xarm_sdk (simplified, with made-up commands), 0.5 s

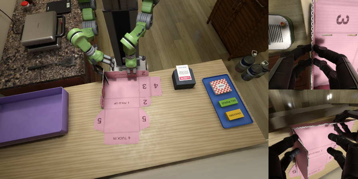R 468 -78 132, 14 40 -91, -6 92 39, 65, tips 18 -40 147, 18 41 146, -18 41 146, -18 -41 147. L 451 73 55, 11 0 -99, 99 0 11, 0, tips 19 5 145, 18 -7 146, -18 -7 145, -18 5 146. Base. Camera 987 109 897, -43 -3 -90, 3 100 -4
right.set_servo_cartesian([467.7, -78.3, 131.6, 156.5, 8.9, 179.9])
right.set_gripper_position(439)
right.move_thumb(18.1, -40.1, 146.7)
right.move_index(18.4, 41.0, 146.4)
right.move_middle(-18.4, 40.8, 146.4)
right.move_ring(-18.4, -40.7, 146.6)
left.set_servo_cartesian([450.6, 73.3, 55.2, 173.6, 0.2, 89.9])
left.set_gripper_position(0)
left.move_thumb(18.6, 5.0, 144.5)
left.move_index(18.4, -6.7, 146.0)
left.move_middle(-18.4, -6.7, 145.0)
left.move_ring(-18.4, 5.2, 146.0)
base.move(0.0, 0.0, 0.0)

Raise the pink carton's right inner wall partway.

right.set_servo_cartesian([411.9, -86.2, 131.1, 156.3, 16.0, 180.1])
right.set_gripper_position(442)
right.move_thumb(18.1, -40.6, 146.7)
right.move_index(18.4, 41.3, 146.4)
right.move_middle(-18.4, 40.5, 146.4)
right.move_ring(-18.4, -40.6, 146.5)
left.set_servo_cartesian([450.1, 72.7, 51.8, 174.3, 0.2, 89.7])
left.set_gripper_position(4)
left.move_thumb(18.5, -23.7, 124.0)
left.move_index(18.4, 38.1, 109.2)
left.move_middle(-18.4, 34.4, 112.0)
left.move_ring(-18.4, -38.6, 109.2)
base.move(0.0, 0.1, 0.0)
